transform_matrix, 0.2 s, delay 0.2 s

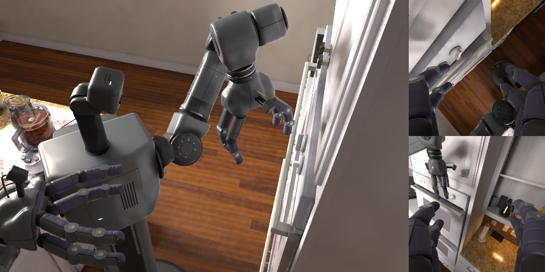R 405 -30 1766, 31 94 -13, 93 -27 26, 151, tips 22 -87 176, 22 87 176, -22 87 176, -22 -87 176. L 304 336 1676, 19 21 -96, 2 -98 -21, 117, tips 22 70 176, 22 -66 176, -22 -66 176, -22 66 176. Camera 782 -56 2288, -63 33 -71, 46 89 0
right matrix: -0.212 0.926 0.312 0.405 0.205 -0.270 0.941 -0.030 0.955 0.263 -0.133 1.766; gripper: 0.151; thumb: 0.022 -0.087 0.176; index: 0.022 0.087 0.176; middle: -0.022 0.087 0.176; ring: -0.022 -0.087 0.176
left matrix: 0.981 0.022 0.191 0.304 -0.019 -0.977 0.213 0.336 0.192 -0.212 -0.958 1.676; gripper: 0.117; thumb: 0.022 0.070 0.176; index: 0.022 -0.066 0.176; middle: -0.022 -0.066 0.176; ring: -0.022 0.066 0.176

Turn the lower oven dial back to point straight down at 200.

right matrix: -0.212 0.926 0.313 0.406 0.205 -0.271 0.941 -0.030 0.956 0.263 -0.133 1.766
left matrix: 0.928 0.067 0.366 0.305 -0.088 -0.917 0.390 0.341 0.361 -0.394 -0.845 1.665; gripper: 0.088; thumb: 0.022 0.058 0.176; index: 0.022 -0.047 0.176; middle: -0.022 -0.047 0.176; ring: -0.022 0.047 0.176
